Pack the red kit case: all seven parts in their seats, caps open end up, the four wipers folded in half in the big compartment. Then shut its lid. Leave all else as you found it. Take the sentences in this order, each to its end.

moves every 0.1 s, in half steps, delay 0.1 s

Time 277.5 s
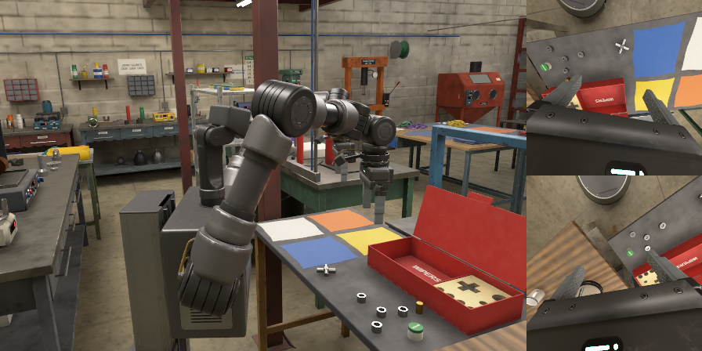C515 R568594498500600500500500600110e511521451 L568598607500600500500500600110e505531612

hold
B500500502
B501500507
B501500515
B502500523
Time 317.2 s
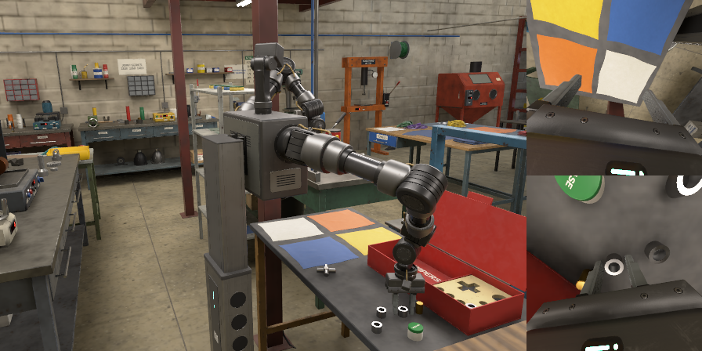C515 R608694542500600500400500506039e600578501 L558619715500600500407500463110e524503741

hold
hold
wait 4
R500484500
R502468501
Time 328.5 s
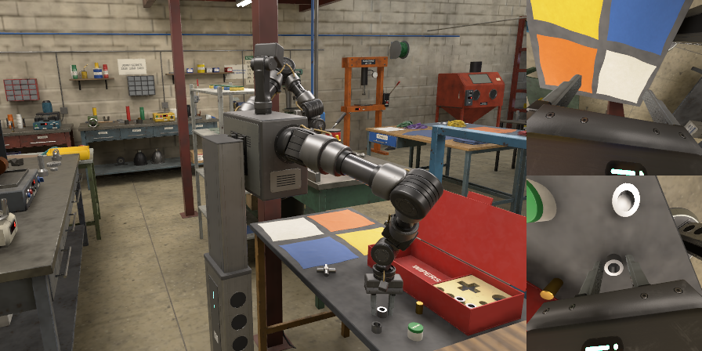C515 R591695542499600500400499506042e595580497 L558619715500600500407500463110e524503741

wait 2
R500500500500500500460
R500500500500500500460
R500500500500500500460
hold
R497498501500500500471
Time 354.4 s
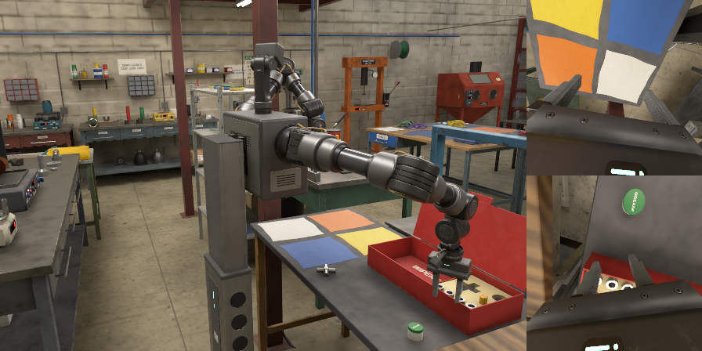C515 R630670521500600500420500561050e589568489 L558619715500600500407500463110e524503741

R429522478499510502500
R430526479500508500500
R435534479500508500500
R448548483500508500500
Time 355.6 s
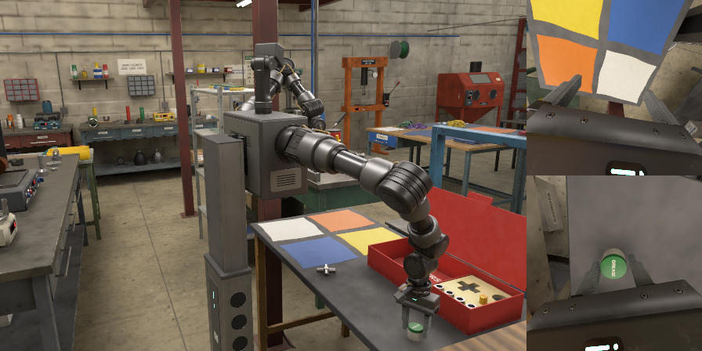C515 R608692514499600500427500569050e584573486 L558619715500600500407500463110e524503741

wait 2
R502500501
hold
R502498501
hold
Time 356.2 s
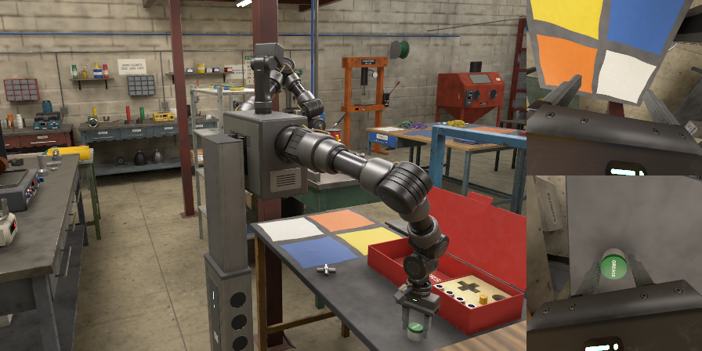C515 R608692514499600500427500569050e584573486 L558619715500600500407500463110e524503741

hold
R500500500
hold
R500500500500500500494
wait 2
R500500500500500500494
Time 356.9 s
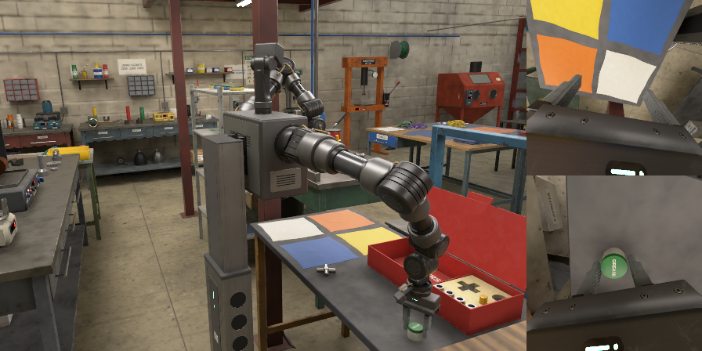C515 R608692514499600500427500569044e584573486 L558619715500600500407500463110e524503741

hold
R500500500500500500494
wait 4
R500496500
R500492500
R502482501
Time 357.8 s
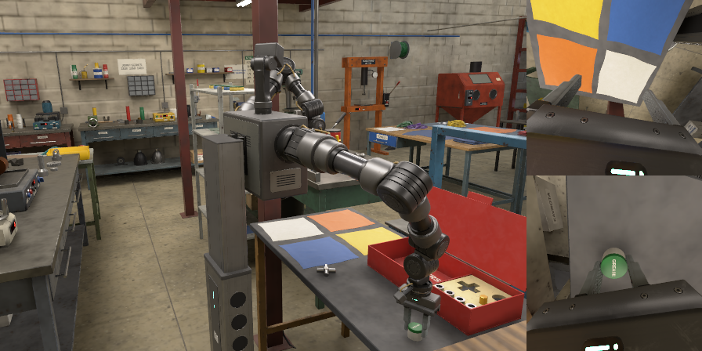C515 R608692514499600500427500569041e584573486 L558619715500600500407500463110e524503741

R504474502
R513460506
R526450510
R540448514
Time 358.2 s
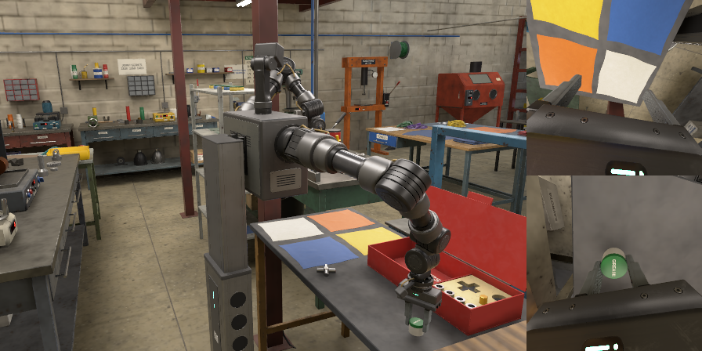C515 R609687515500600500427500569041e582571485 L558619715500600500407500463110e524503741

R547454517
R549456518
R547456517
R547454517
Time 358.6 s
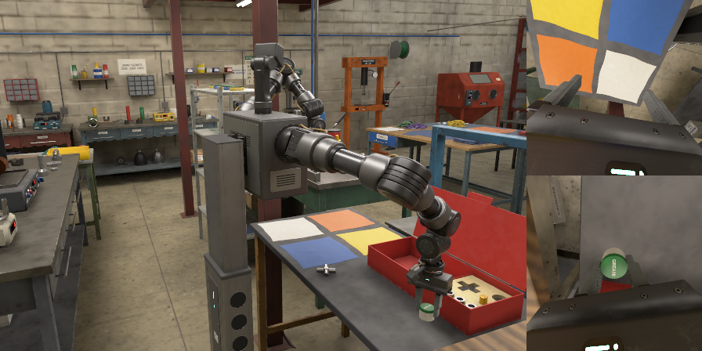C515 R618677518499600500427499569041e584569486 L558619715500600500407500463110e524503741

R548454520
R552464521e532496521
R556474521e540498529
R562484524e541498532
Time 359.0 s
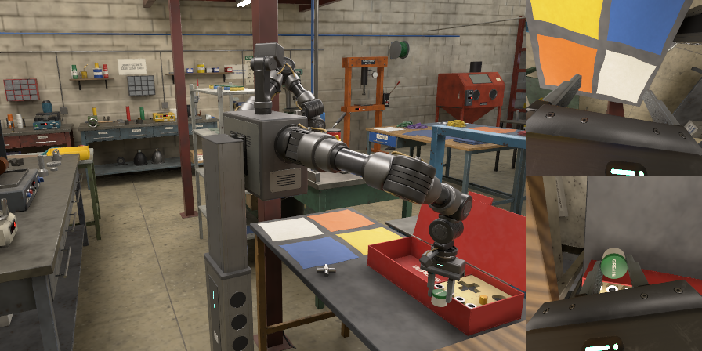C515 R628668521499600500427499569041e588568489 L558619715500600500407500463110e524503741

R562490524
R564492523
R564494523
R563496522
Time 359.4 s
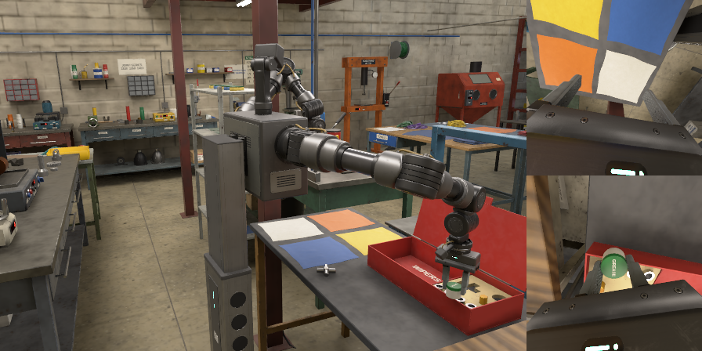C515 R641666526499600500427499569041e597569496 L558619715500600500407500463110e523503741

R563498522
R564498523
R565500521
R565500521
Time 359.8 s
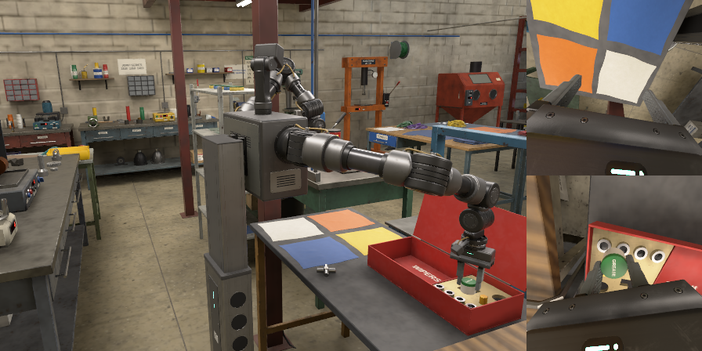C515 R654665531499600500427499569041e606570506 L558619715500600500407500463110e523503741

R565502521
R563502520
R564504518
R565508516
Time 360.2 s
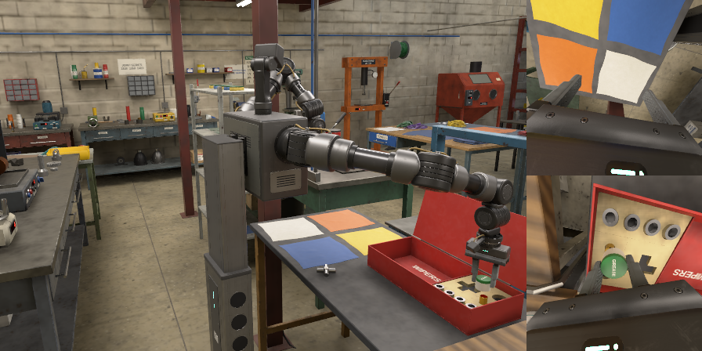C515 R668666535499600500427499569041e615572520 L558619715500600500407500463110e523503741

R563514516
R548524511
R532532506e517550611
R520532500e506548579
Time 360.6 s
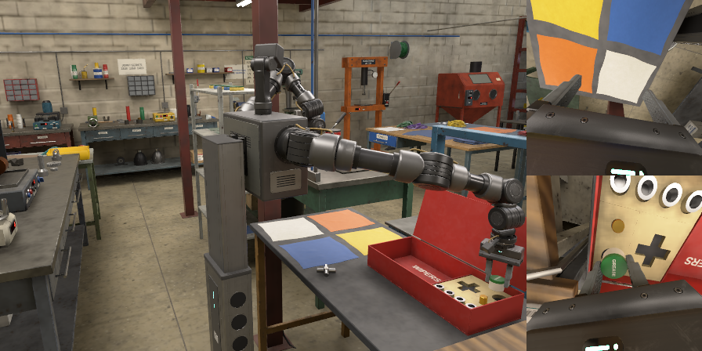C515 R679669539499600501427499569041e622578542 L558619715500600500407500463110e523503741

R513522500e500536548
R505512498
hold
hold
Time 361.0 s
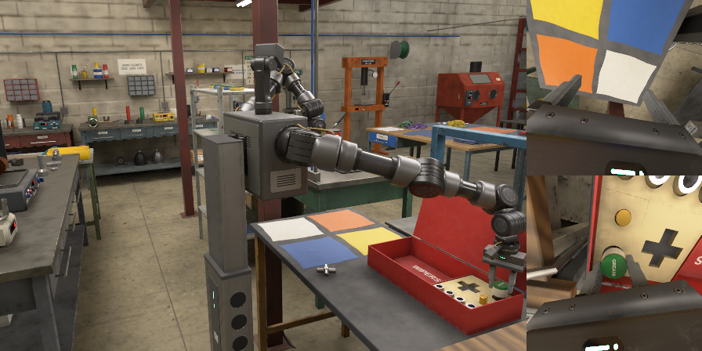C515 R682674539499600500427499569041e623585553 L558619715500600500407500463110e524503741

hold
R500500500
hold
hold
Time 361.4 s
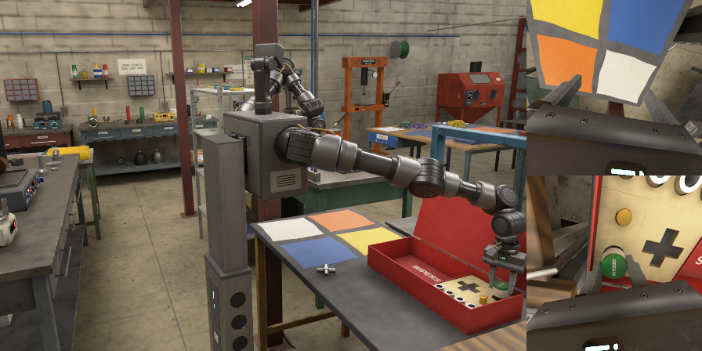C515 R682674539499600500427500569041e623585553 L558619715500600500407500463110e524503741

R500502500
R500506500
R500508500
R501508498
